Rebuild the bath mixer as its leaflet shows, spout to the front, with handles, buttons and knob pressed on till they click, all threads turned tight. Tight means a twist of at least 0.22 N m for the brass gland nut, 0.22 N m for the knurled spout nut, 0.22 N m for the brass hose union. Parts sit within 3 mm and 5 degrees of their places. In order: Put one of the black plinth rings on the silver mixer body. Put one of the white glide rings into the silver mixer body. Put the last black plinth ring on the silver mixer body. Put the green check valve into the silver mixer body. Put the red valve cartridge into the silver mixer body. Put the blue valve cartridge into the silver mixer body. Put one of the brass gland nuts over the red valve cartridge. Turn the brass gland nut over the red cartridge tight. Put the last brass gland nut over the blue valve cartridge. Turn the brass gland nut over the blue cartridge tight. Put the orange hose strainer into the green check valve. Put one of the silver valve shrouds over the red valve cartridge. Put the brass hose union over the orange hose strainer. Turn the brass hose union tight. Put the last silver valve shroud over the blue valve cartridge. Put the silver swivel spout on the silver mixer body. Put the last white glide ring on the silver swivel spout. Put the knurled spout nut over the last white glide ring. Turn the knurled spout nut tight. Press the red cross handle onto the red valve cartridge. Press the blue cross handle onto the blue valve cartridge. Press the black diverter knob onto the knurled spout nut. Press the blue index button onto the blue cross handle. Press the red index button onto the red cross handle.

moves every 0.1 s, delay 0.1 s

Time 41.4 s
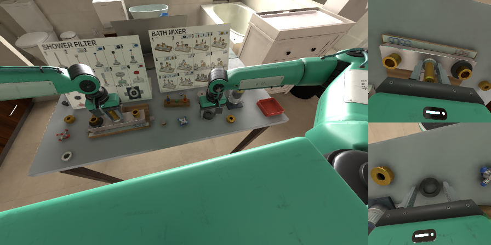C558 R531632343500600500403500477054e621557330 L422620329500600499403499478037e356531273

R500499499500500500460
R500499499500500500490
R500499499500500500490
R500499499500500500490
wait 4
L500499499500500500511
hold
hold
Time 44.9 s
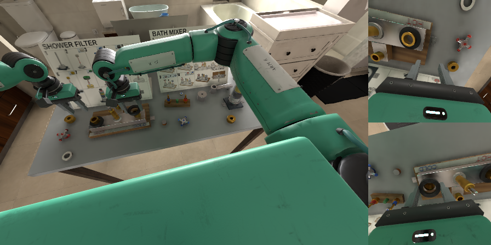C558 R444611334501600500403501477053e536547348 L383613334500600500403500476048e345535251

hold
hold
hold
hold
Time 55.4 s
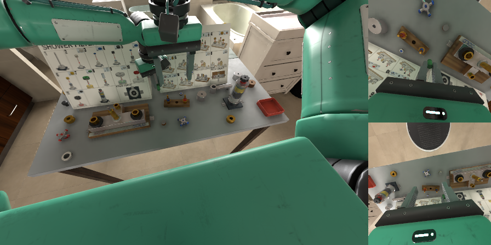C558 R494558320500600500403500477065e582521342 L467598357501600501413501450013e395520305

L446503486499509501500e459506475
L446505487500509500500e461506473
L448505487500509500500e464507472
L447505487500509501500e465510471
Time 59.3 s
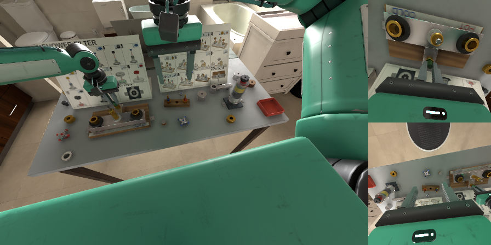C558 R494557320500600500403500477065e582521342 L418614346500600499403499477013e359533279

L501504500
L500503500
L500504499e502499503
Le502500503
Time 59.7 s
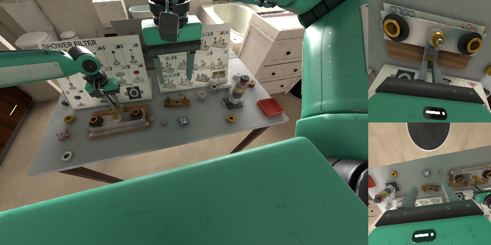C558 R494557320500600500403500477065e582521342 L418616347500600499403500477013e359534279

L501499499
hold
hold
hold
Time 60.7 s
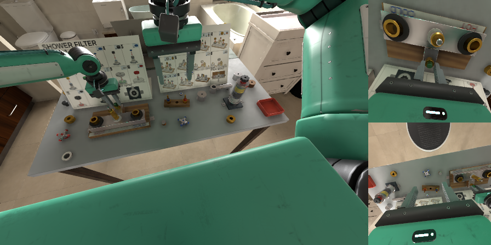C558 R494558320500600500403500477065e582521342 L418616346500600499403500477024e359534279

hold
L501491499
L501480499501500500500
L508470500
L518466502500500500512
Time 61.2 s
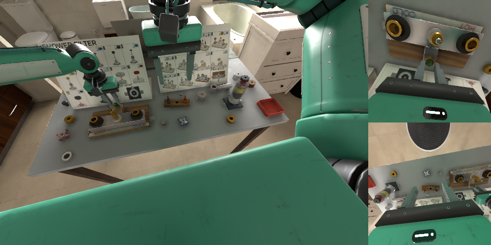C558 R494558320500600500403500477065e582521342 L418612346500600500403500477024e359532278

L533473505
L545487508e527489528
L552497510e533492533
L554499511e536495534
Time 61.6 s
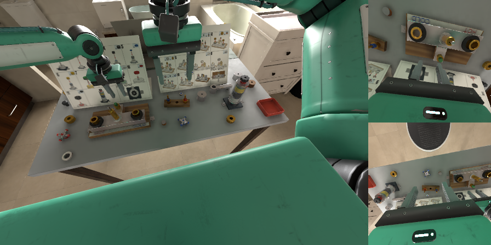C558 R494558320500600500403500477065e582521343 L430602349500600500403500477036e366527285

L554501509e537499533
L554502509e539500532
L554503509e540502530
L553503510e541504528
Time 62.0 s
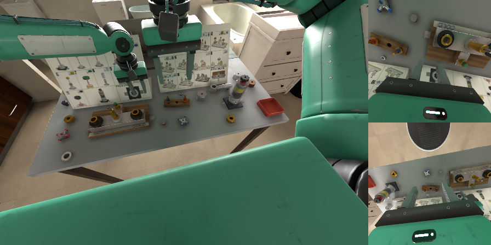C558 R494557320500600500403500477065e582520342 L455603354499600500403499477036e386525301

L552504510e542506526
L553505509e544506524
L553505509e545507522
L553505509e546509520
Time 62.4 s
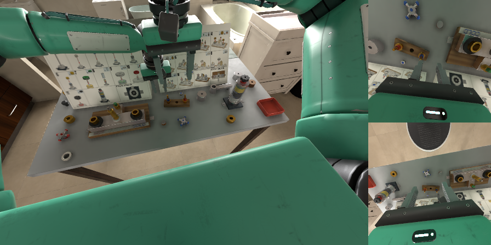C558 R494557320500600500403500477065e582520342 L478605358499600500403499477036e404527311

L550506509e545511517
L547509508e545513515
L533512506e532513510
L515514503e516512506
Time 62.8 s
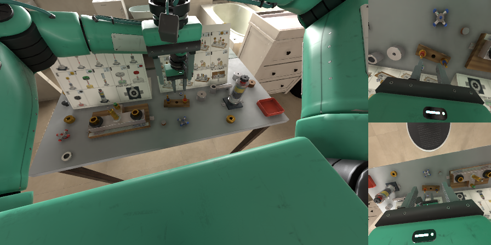C558 R494558320500600500403500477065e581521342 L496608362499600499403499477036e418530316

L502511500
L498505499
hold
hold
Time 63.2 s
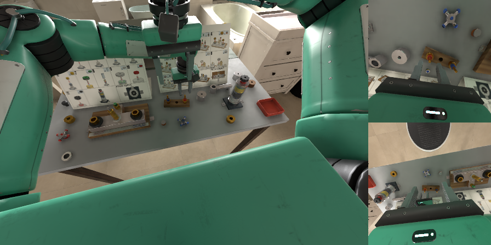C558 R494558320500600500403500477065e581521342 L501613363499600500403499477036e423533318

hold
hold
L499499498
L498499498
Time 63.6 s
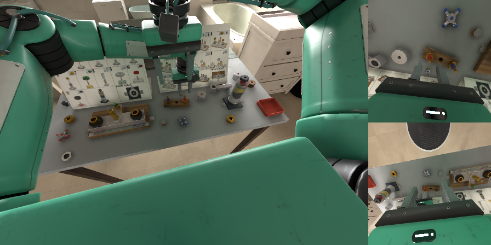C558 R494558320500600500403500477065e581521342 L500613363499600500403500477036e422533318

L498499498
hold
hold
L500506499
L500513499
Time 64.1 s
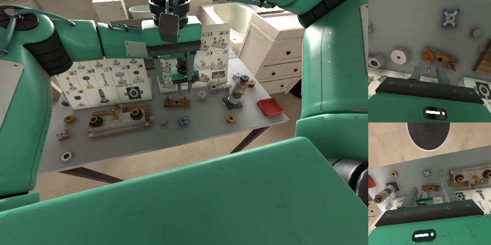C558 R494558320500600500403500477065e581521342 L500613363500600500403500477036e422533318

L500520498
L500522498
L500519498
L499513498e501507501
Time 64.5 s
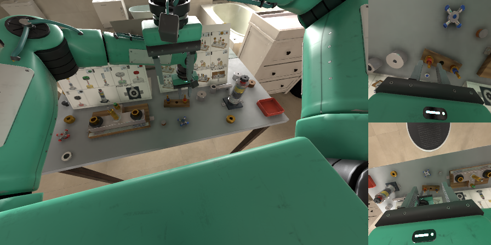C558 R494558320500600500403500477065e581521342 L500622362499600500403499477036e423539319

L499506499e500503500
Le500502500
hold
L499498499500500499464
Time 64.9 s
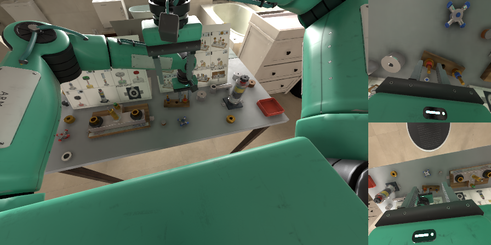C558 R494557320500600500403500477065e581521342 L500624362500600500403500477036e423539319

hold
L499499499500500500500
hold
hold
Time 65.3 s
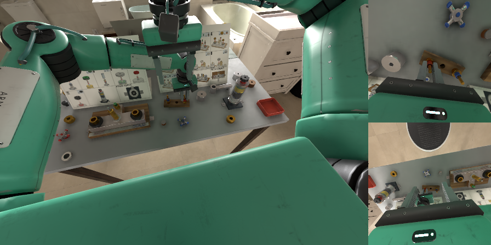C558 R494557320500600500403500477065e581521342 L500624362500600500403500477015e423539319

hold
R506496500500496500500
R513493502500491500500 L500497499
R521490504500487500500e524496492 L500488499
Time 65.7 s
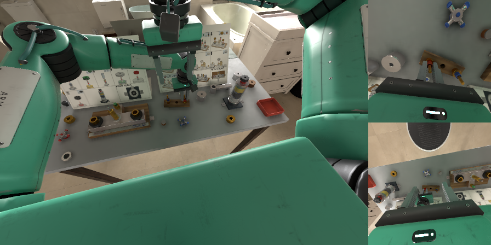C558 R495557320500600500403500475065e582521342 L500624362500600500403500477015e423539319

R527488505500483500500e530493488 L499475498
R529486504500482500500e531496487 L493461495
R529487505500481500500e531497486 L486453493
R528488505500482500500e528500487 L479451491
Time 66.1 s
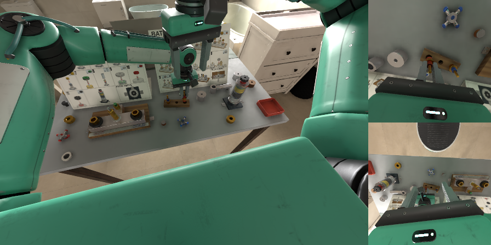C558 R505553323500600500412500453065e594519338 L499615362500600500403500477015e420534318

R526488505500483500500e526500487 L475451489
R519490504500487500500e520497488 L473453489
R512493502500492499500e513496491 L471455488
R506497500500496499500e506498496 L466459486
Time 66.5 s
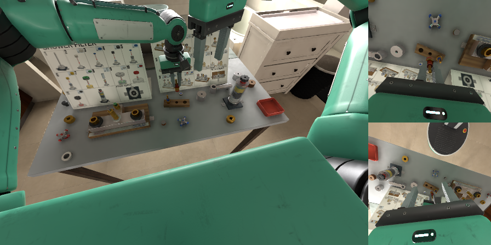C558 R516548325499600500425499433065e605518332 L490595358500600500403500477015e410522312

L461464484
R499499499 L456473482
L452483481e460492474
L450491480
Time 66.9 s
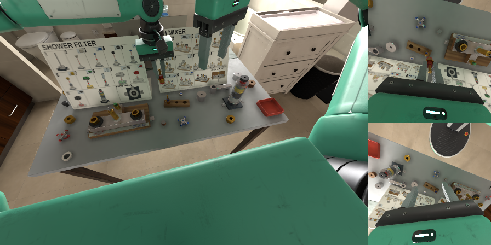C558 R518548326500600500428500431065e607518330 L472579351500600500403500477015e391514300

L449496479
L448499479
L448499480e460505467
L449500480e463506466
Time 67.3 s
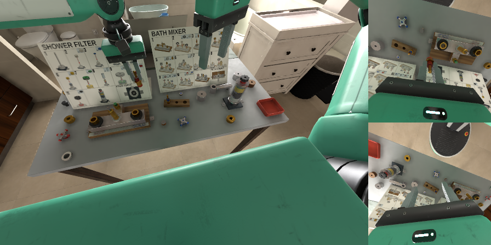C558 R518548326500600500428500431065e607517330 L450578343500600500403500477015e373515286

L449500480e465508465
L449503479e466511463
L449507479
L452513481
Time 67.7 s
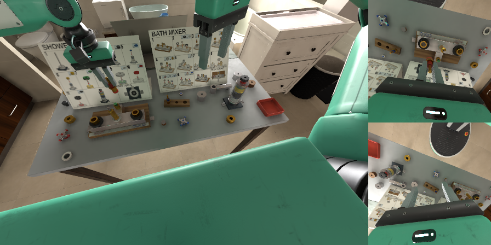C558 R518548326500600500428500431065e607517331 L431578336501600500403501477015e361518274

L454520482
L458528483500500501500
L462533484e481521471
L466535487e485519475
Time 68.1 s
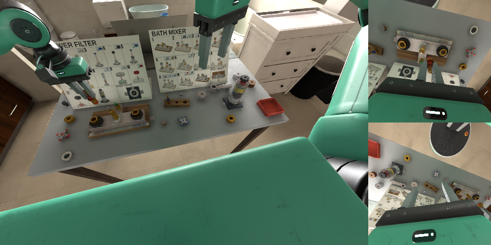C558 R518548326500600500428500431065e607517331 L410589328500600500403500477015e348530256

L472534489e488519480
L483529493e492515488
L494521496e498510499
L500510499e499504501
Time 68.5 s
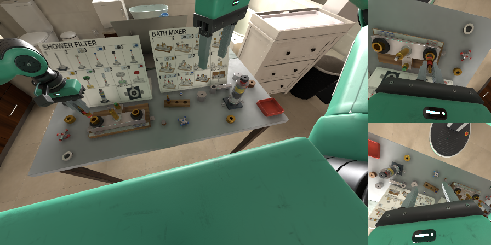C558 R518548326500600500428500431065e607517331 L400601324500600500403500477015e344535250

Le501501503
L501499499
hold
hold
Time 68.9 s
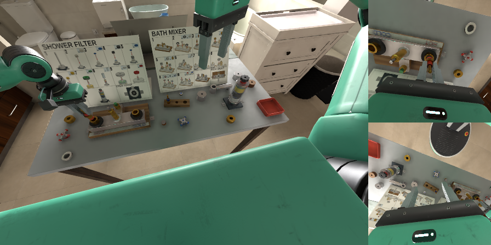C558 R518547326500600500428500431065e607517331 L400604324500600500403500477015e344536250

hold
L502498500
R502499499
hold
L501499499
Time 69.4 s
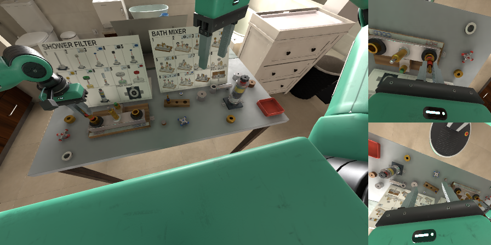C558 R518547326500600500428500431065e607517331 L400604324500600500403500477015e344536251

hold
hold
R501500499
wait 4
L501500499
L501501500500500501500
L501503500500500502500
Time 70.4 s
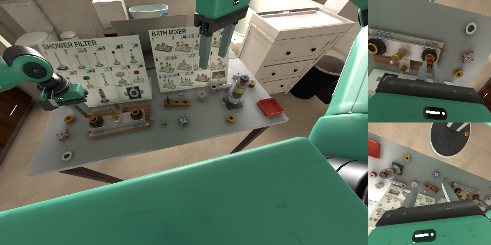C558 R518548326500600500428500431065e608518331 L400605325499600500403499477015e344536251

L501504500500500503500
L501504500
L501504500
L500504499
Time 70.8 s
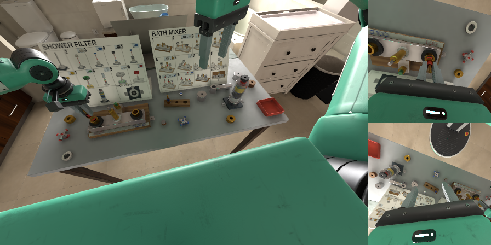C558 R518548326500600500428500431065e607518331 L400606325497600500403497477015e345536253

L500504499
L501504499
L501504499
L501504499
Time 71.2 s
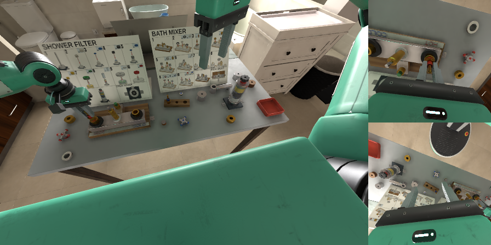C558 R518548326500600500428500431065e608518331 L400609325497600500403497477015e345537253

L500504499
L500504499
L500504499
L501504499
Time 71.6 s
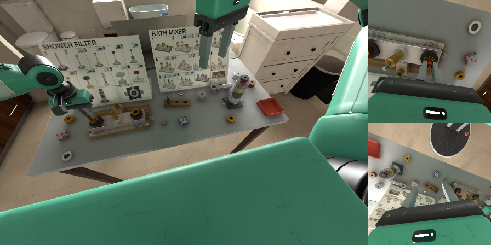C558 R518548326500600500428500431065e608518331 L400611325497600500403497477015e344538253

L501504499
L501504499
L501503500
L501499499
